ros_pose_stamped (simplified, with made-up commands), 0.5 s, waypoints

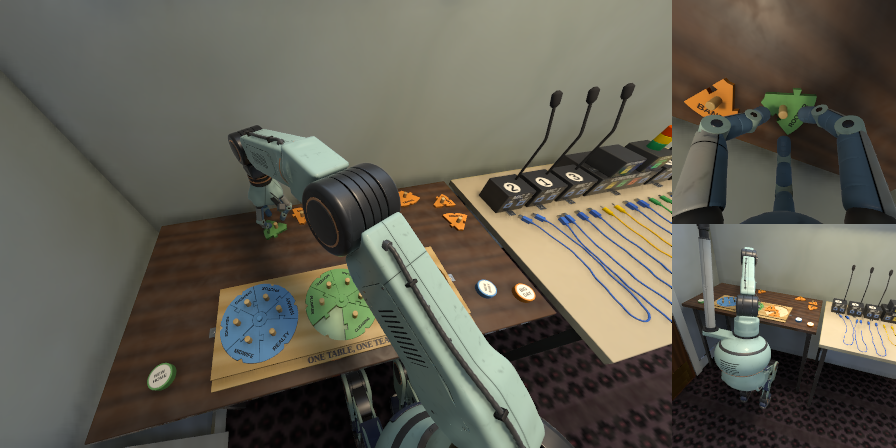R 573 283 838, 0 0 -100, 4 100 0, 38, tips 0 -27 146, 23 14 147, -23 13 146. Base. Head -13 50. Camera 65 193 1367, 63 -14 -76, -22 -98 0
pose: {position: {x: 0.5729, y: 0.2825, z: 0.8384}, orientation: {x: -0.018, y: -1.000, z: 0.000, w: 0.001}}
gripper: {position: 0.0377}
thumb: {thumb_x: 0.0000, thumb_y: -0.0267, thumb_z: 0.1464}
index: {index_x: 0.0231, index_y: 0.0136, index_z: 0.1466}
middle: {middle_x: -0.0234, middle_y: 0.0135, middle_z: 0.1463}
base: {forward: 0.0000, left: 0.0000, turn_left: 0.000}
head: {pan: -0.222, tilt: 0.865}

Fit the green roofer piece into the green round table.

pose: {position: {x: 0.5740, y: 0.2823, z: 0.8161}, orientation: {x: -0.018, y: -1.000, z: 0.000, w: 0.001}}
gripper: {position: 0.0197}
thumb: {thumb_x: 0.0000, thumb_y: -0.0164, thumb_z: 0.1464}
index: {index_x: 0.0147, index_y: 0.0089, index_z: 0.1467}
middle: {middle_x: -0.0167, middle_y: 0.0100, middle_z: 0.1464}
base: {forward: 0.0000, left: 0.0003, turn_left: 0.000}
